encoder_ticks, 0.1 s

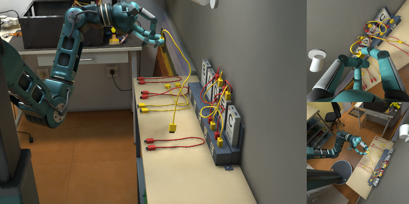R joints 31 27 118 -71 -65 -147, 387 -423 326, -2 -87 -50, 1 50 -87, 21, tips 0 22 124, 16 9 152, -14 8 150. Torso joints 620. Base. Camera -667 -279 688, 87 -10 -48, -12 -99 0
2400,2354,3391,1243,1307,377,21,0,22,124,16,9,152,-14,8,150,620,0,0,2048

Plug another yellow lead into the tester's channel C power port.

2398,2332,3351,1213,1326,444,7,0,22,124,-6,-4,138,6,-4,136,620,0,0,2048
